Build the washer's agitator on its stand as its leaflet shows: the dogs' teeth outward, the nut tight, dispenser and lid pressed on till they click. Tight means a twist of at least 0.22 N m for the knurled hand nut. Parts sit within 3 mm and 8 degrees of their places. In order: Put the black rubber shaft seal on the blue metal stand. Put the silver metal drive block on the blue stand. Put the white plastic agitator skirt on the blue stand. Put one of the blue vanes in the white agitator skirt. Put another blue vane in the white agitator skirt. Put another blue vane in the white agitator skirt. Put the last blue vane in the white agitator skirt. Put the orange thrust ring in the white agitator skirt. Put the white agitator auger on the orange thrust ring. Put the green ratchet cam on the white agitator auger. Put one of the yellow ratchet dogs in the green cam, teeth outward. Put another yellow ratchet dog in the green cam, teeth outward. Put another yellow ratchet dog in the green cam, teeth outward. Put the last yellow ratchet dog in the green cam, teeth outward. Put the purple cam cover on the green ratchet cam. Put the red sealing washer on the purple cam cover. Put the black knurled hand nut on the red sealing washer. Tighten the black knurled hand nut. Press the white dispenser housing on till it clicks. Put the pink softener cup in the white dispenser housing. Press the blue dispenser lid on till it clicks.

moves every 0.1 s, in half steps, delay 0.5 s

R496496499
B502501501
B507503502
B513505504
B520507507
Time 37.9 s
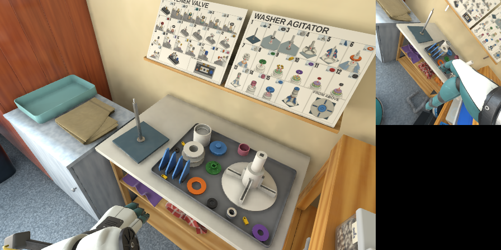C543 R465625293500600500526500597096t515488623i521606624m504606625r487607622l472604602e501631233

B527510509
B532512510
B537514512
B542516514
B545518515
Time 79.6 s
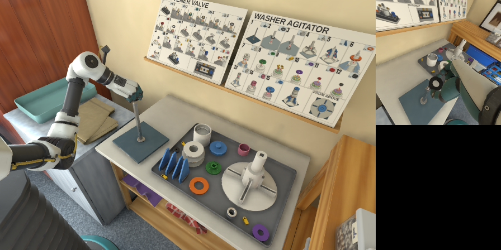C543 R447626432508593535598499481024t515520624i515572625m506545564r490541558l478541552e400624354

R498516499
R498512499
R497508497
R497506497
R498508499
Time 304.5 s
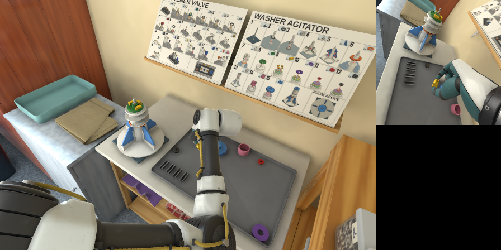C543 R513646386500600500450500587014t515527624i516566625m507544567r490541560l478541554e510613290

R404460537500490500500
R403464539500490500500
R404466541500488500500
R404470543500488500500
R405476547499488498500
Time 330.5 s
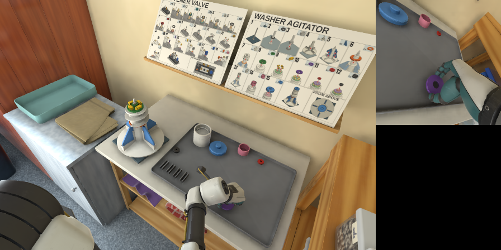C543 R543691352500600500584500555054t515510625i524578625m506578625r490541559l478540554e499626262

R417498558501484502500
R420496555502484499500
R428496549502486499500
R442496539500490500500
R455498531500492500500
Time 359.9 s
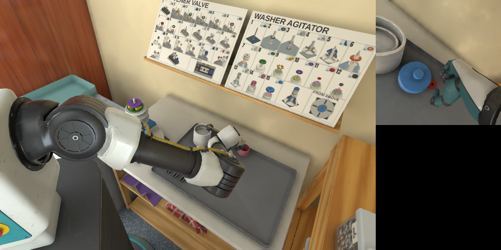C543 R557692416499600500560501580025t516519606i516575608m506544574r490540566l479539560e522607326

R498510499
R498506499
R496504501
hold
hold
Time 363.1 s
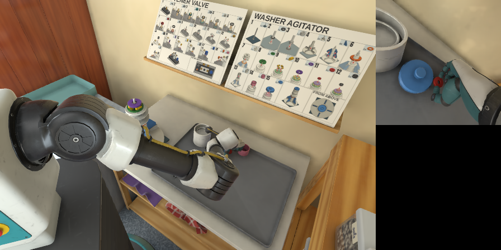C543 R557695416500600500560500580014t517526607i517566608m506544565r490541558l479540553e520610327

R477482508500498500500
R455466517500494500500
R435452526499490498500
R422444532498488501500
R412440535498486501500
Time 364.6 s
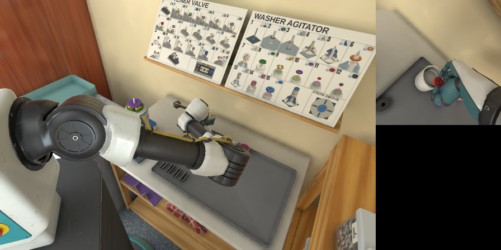C543 R519667431500600500543500590015t517526607i517566608m506545564r490542558l478541552e525601331

R405448522500486500500
R404448520500488500500
R401446517500488500500
R403448510500486500500
R404448504500486500500
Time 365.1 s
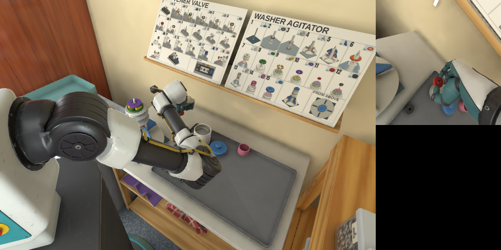C543 R495653440500600500532500595015t517526607i517566608m506545564r490542558l478541552e511618338

R403446494500488500500
R406446483498488501500
R415450470498488501500
R430460464499488498500
R454486469
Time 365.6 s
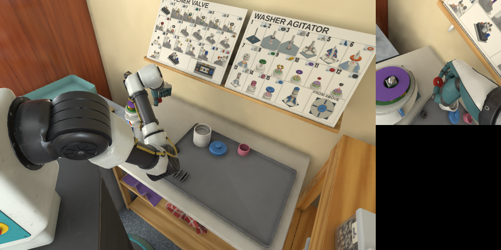C543 R469640444500600500520500598015t517526607i517566608m506545564r490542558l478541552e482632352

R478510481500496500500
R493512491
hold
R499498498
hold
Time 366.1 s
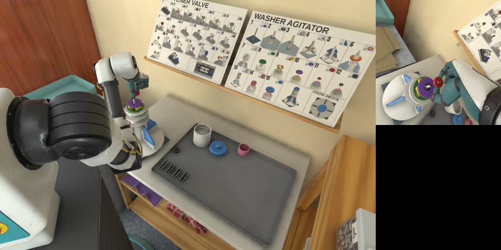C543 R447628438500600500509500600015t517526607i517566608m506545564r490542558l478541552e452635358

hold
hold
R499500496
R498504494502500499500
R498506494
R499506496
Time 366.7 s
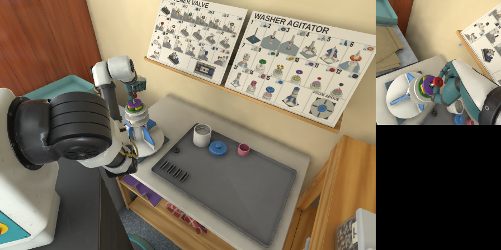C543 R446631437500600500508500600015t517526607i517566608m506545564r490542558l478541552e449636355

R498506499
R498508499
R497508497
R497506497
hold
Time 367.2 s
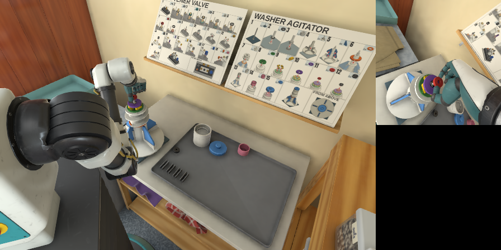C543 R446632436500600500508500600015t517526607i517566608m506545564r490542558l478541552e449637354

R499498498
hold
hold
R498504499
R498512499
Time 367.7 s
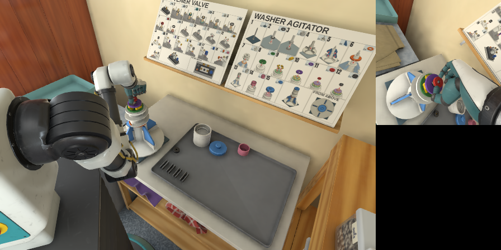C543 R446635436500600500508500600015t517526607i517566608m506545564r490542558l478541552e449638352

R497512497
R499508496
hold
hold
hold
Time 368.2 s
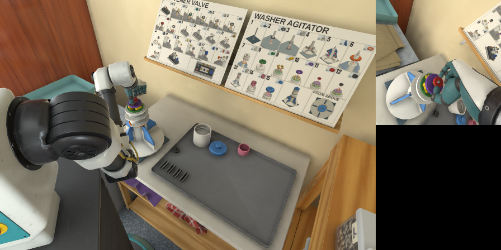C543 R446636436500600500508500600015t517526607i517566608m506545564r490542558l478541552e449638352

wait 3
R499498496
hold
hold
Ri501496498r500501500
Rt500501500i500499500r500501500
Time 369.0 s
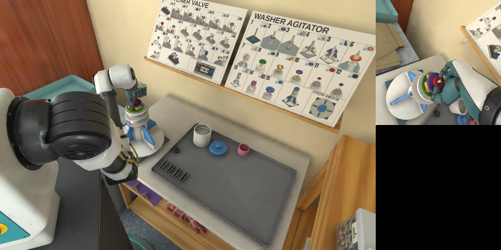C543 R446638436500600500508500600014t517526607i517566608m506545564r490542558l478541552e450639350

Rt500499500i500501500r500499500
Rt500496500i500503500r500499500
Rt499494501i499504500
Rt499492500i499507499m500499504r500500503l501498502
Rt499496500m500499507r500500504l500498505
Ri500503499m500499507r500499503l500499505
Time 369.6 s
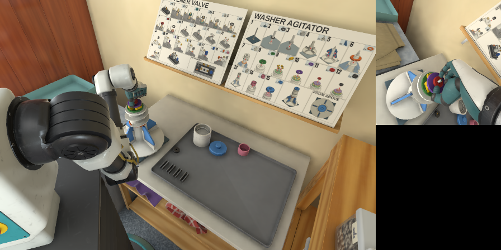C543 R446638436500600500508500600014t517526606i517567608m506545564r490542558l478541552e450639350

R498494499m500500505r500500502
R498484499m500500503r500500502l501500502
R498470499m500500502r500500502l501500502
R498446499r500500502
R499432498r500500502l500500502
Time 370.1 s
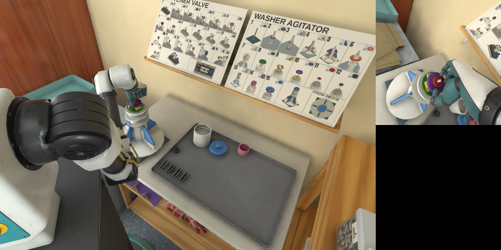C543 R446638436500600500508500600025t517519607i516573608m506544566r490541559l479540553e450639350

R499448498r500500502l500500501
hold
hold
Rr500500501
Ri500500501
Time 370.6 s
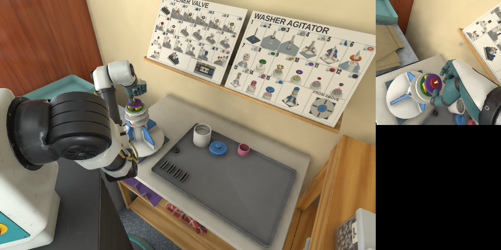C543 R446634436500600500508500600025t516519607i517575607m506543574r490541563l479539558e449637354

Rt501499503i500503506m500500504
Rt503491512i501513515m499505523
Rt501480517i502524516m498528544
Rt498473513i504526510m499552545
Rt497478505i505514503m499553528
Rt498489500i505505500m502538508
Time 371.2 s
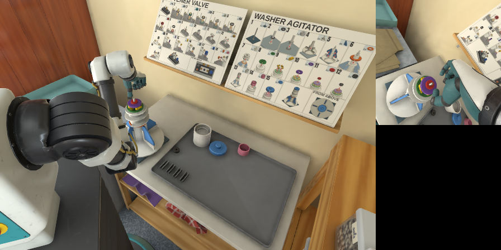C543 R446626436500600500508500600026t516519607i516575608m506543574r490541566l478539560e448635358

Rt499495499i504502500m502518500
hold
R501498498t500506501i501493501m501493500
R520504490500504500500t500513501i500488501m500488500
R543516482500508500500t500514501i500489500m500488500
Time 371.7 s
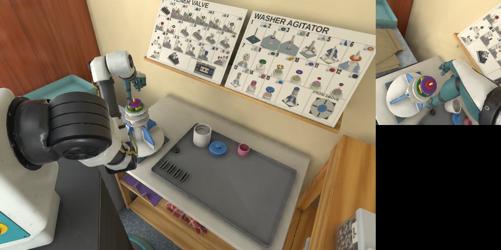C543 R446626436500600500508500600094t516490624i521604625m505594626r490541566l479539560e448635358

R564538476500510500500t500512500m500488500
R573556471500512500500t500512500i500492499m500488500
R575570471500514500500t500513500i500488500m500488500
R569576472500514500500t500513500i500488500m500488500
R561580475500514500500t500504500i500489500m500495500
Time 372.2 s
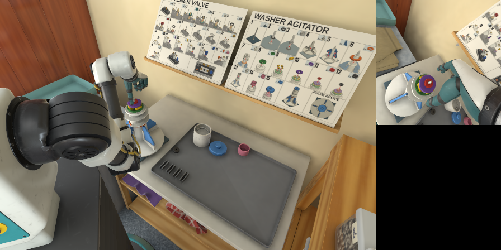C543 R449627435500600500510500599083t515497624i524595627m506596625r490541566l479539560e451635357

R556584478500514500500t500502500i500495500m500495500
R554588479500514500500t500502500i500496500
R552590479502514499500
R551592482502514499500i500497500m500498500r500500499
R549592482500512500500t500499500i500499500m500499500r500499500
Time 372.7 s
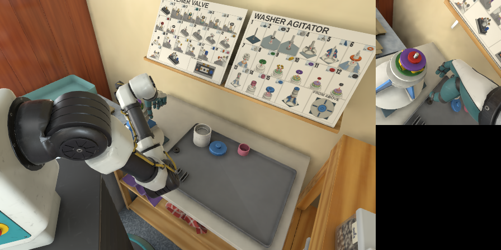C543 R469645428501600500522500598049t515516624i524580625m506578625r490541566l479539560e482636340

R543586484500512500500t500501500
R537580485500512500500r500500501
R530566488502510499500
R521548492502506499500
R509524495500504500500
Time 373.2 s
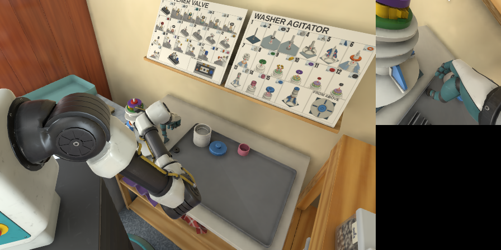C543 R484670423500600500534500594042t515518624i524574625m506575625r490541566l479539560e497632324

R502506499
R498498501
hold
hold
hold
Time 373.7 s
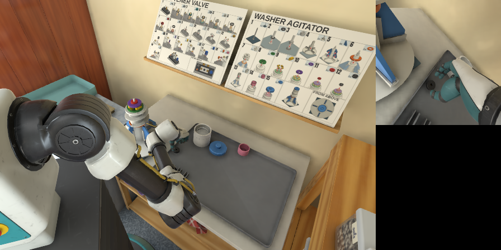C543 R492688419500600500542500591041t515519624i524575625m506574625r490540566l479539560e497632318

hold
R499498502
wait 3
R496516501499500498500
R497534503
R497534503
R498520501
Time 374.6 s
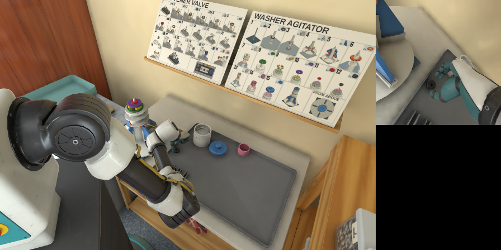C543 R492688420500600500542500591041t515519624i524575625m506574625r490540567l479539560e496633318

R498512499
R498508499
R498502501
hold
hold
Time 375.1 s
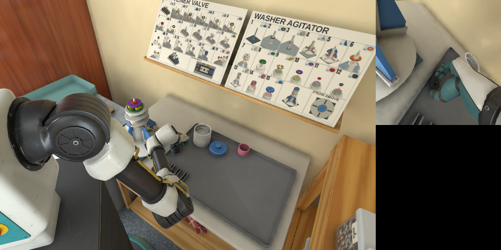C543 R492694420500600499542500591041t515519624i524575625m506574625r490540567l479539560e492635319

Rt500505500i500495500m500495500
hold
Rt500505500i500495500m500495500
Rt500505500i500495500m500495500
Rt500504500i500495500m500495500
Rt500505500i500495500m500495500
Rt500505499i500498499m500498499r500500499
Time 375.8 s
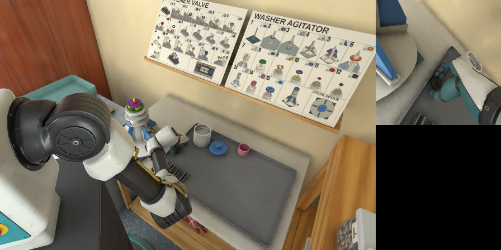C543 R492696420500600500542500591041t515519624i524574625m506574625r490540566l479539560e491636319

Rt501516496i499494498m500494497r500500497l500500498
Rt502526491i498489496m499489495l501500497
Rt503529490i498486496m499487495r500500497
R498494501i498485496m499485495r500500497l501501497
R498488501t502527490m500485494r500500497
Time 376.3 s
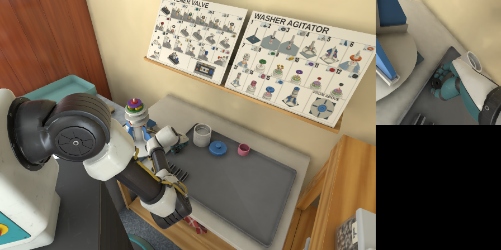C543 R492696420500600500542500591027t515524625i524567626m506567626r490540566l479539560e491636319

R498478501t501520494i499489497m500489496r500500497l500500498
R498468499t501519494i499490497m500490496r500500497l500500498
R498462499l500500498
R498458501r500501497l500501498
R498466501
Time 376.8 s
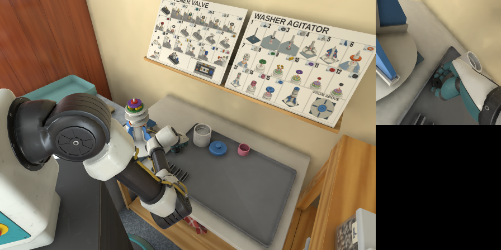C543 R492696420500600500542500591024t516528624i524566625m506567625r490540563l479539557e491636319

R498482501
Rt502520494i498491497r500501499l500501499
hold
hold
R493486504500490500500r499501499l500501499
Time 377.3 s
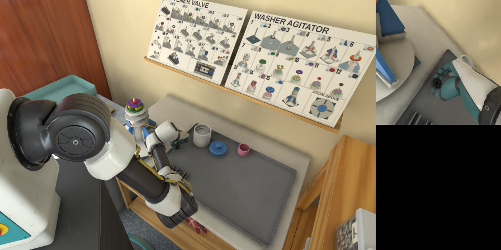C543 R492688420500600500542500591024t515527624i524565625m506566625r490540559l479540553e495633318

R488472510500482500500
R483460515500474500500
R480454516500466500500
R478450517500464500500
R476448517500464500500
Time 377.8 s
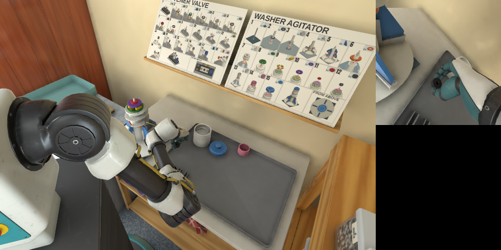C543 R492686420500600500542500591024t515527624i523566625m506566625r490542557l478541552e497632319

R474446518500462500500
R474448518501462502500
R473448516501464502500t502521493i499490497r500501500
R475448513500464500500t502524492i499488497m500488495
R473446514500464500500t501520494i499491497m500490496
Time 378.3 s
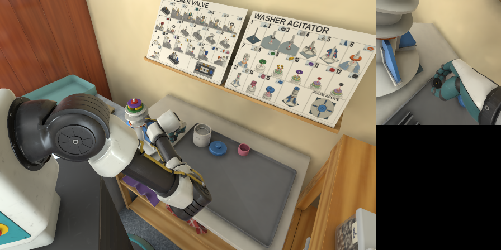C543 R488677424501600500518500598024t515527624i523566625m506566625r489542556l478542551e505627322

R473448514500464500500t501521493i499490497m500489495
R472448512500464500500t501520494m500490496
R472448512501462502500t502523493i498489497m500488495
R470448512501462502500t503526492i498488497m499487495
R470448512498464501500t502523493i498490497m499488496
